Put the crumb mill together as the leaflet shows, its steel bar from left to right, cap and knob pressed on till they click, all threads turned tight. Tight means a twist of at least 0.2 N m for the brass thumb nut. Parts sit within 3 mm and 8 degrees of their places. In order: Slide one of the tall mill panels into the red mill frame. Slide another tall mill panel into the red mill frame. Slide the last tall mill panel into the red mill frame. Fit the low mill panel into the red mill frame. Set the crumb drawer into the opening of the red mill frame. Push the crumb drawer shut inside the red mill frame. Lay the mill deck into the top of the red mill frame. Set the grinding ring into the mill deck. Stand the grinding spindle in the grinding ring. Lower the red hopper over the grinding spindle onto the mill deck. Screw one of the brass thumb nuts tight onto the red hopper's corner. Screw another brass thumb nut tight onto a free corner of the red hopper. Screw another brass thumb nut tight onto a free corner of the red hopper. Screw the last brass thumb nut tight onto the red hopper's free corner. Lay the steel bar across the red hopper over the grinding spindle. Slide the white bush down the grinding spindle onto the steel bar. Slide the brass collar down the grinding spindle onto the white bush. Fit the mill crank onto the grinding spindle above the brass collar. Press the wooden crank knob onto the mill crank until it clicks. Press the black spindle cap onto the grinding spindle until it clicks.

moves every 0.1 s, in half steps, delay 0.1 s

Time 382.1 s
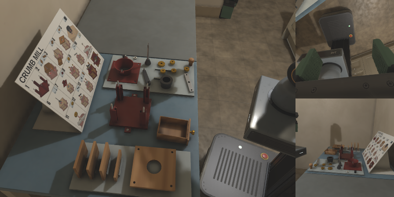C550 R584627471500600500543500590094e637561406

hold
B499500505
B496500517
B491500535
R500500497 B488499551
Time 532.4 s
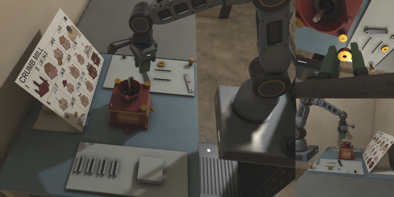C550 R494644403500600500465500594024e572566393

R421464428500544500500
R421484428499544501500
R431526439499538501500
R446568452499530501500
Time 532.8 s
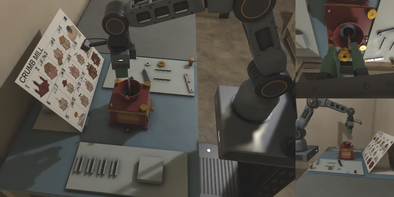C550 R477638388501600500496500600024e558574389

R465598470499520501500
R482606486500510500500
R494588497500504500500
R500560500
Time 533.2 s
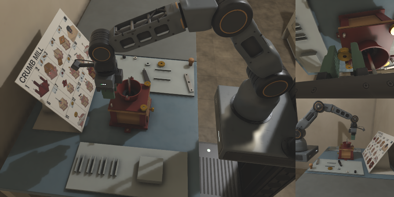C550 R470658382501600500509500600024e550581387

R501532501
hold
hold
hold
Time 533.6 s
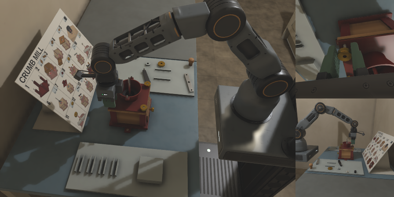C550 R470664382501600500509500600024e549582387

R501506499
R501514499
R500520500
R500518500
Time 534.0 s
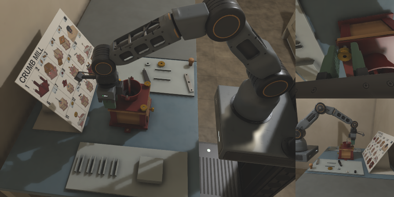C550 R470667382501600500509500600024e548582387

R500510500
hold
hold
R500504500500546500500
R500504500500592500500
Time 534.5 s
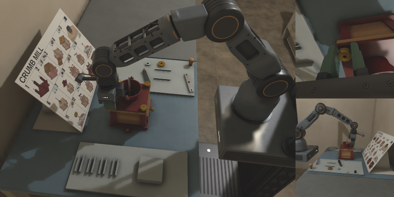C550 R471668382501600500513500599024e548583387

R500504500500608500500
R500504500500602500510
R500504500500566500504
R500504497500526500500
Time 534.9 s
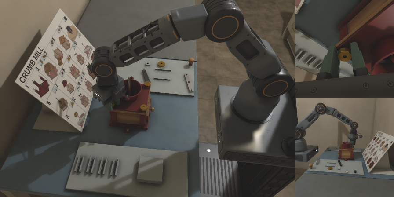C550 R471668382501600500576500565024e548583387

R505502485
R511498474
R516498485
R514500503
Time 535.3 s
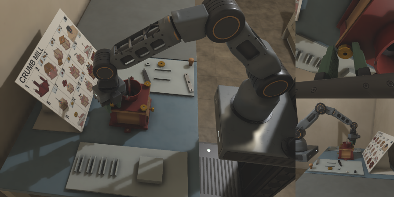C550 R472668379501600500579499561029e549581385

R491500532
R468500548
R469500537
R480500505
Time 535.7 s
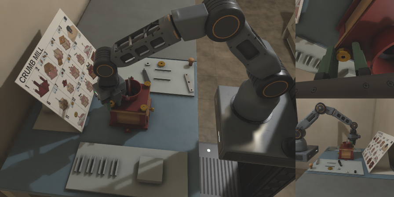C550 R468668385501600500579500561028e546584388

R507500469
R530500453
R533498465
R522498494
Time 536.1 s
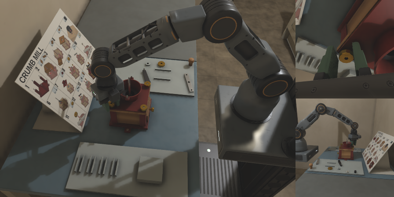C550 R472668379501600500579499561028e549582385

R493500531
R469500550
R467500535
R480500505
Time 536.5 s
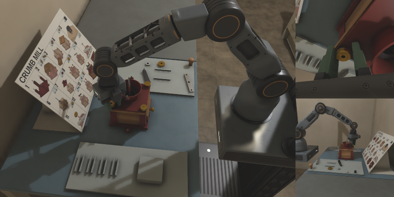C550 R469668384501600500579500561028e546584388

R507500469
R530500453
R531500466
R520500495
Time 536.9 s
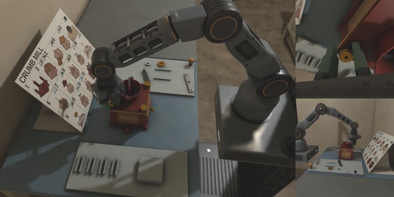C550 R472668379501600500579499561028e549582385

R493500531
R470500547
R469500534
R480500505
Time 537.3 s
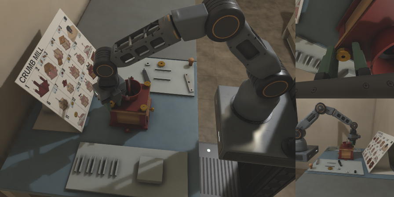C550 R469668384501600500579500561028e546584388

R507500469
R530500453
R533498468
R520498495
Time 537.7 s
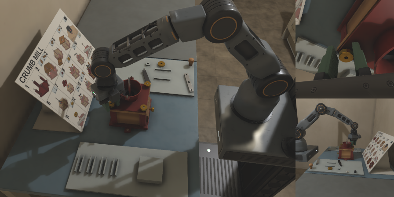C550 R472668379501600500579499561029e549582385

R493500528
R470500547500500500500
R467500535
R480500505
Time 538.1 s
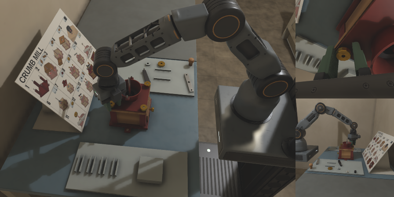C550 R469668384500600500579500561029e546584388

R507500469
R529500452
R533500468
R520500495
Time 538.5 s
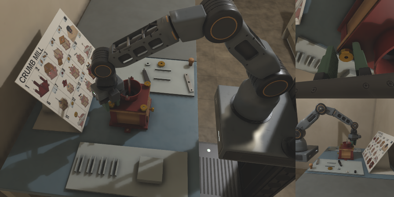C550 R472668379501600500579499561029e549582385

R493500528
R470500547
R469500534
R480500505
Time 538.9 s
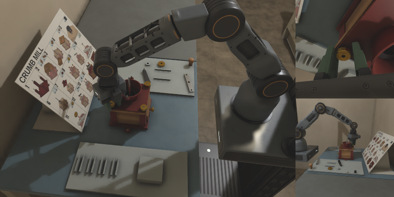C550 R469668384500600500579500561028e546584388

R507500469
R530500453
R533498465
R522498494
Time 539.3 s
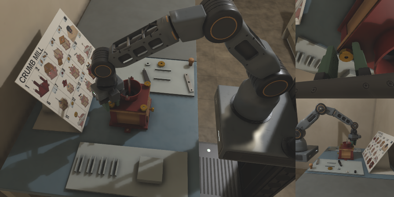C550 R472668379501600500579499561028e549581385

R493500531
R468500548
R467502535
R480500505
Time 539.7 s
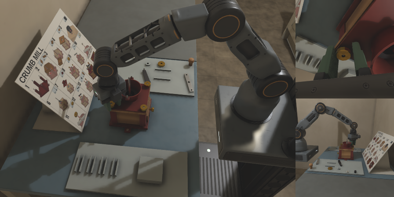C550 R469668384500600500579500561029e546584388

R507500469
R529500452
R534498466
R520500495
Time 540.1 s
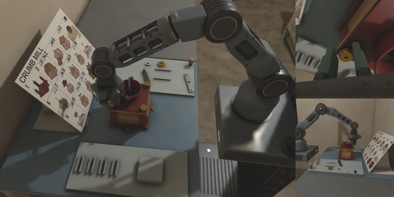C550 R472668379501600500579499561029e549582385

R493500528
R471500548
R469500534
R480500505
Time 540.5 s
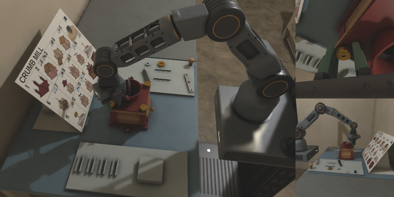C550 R469668384500600500579500561029e546584388

R506500471
R529500452
R534500466
R520500495
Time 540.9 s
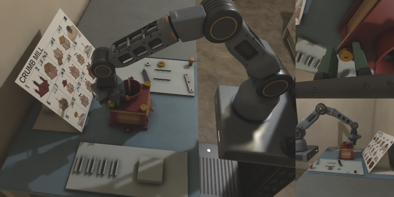C550 R472668379501600500579499561029e549582385

R492500529
R470500547
R469500534
R480500508
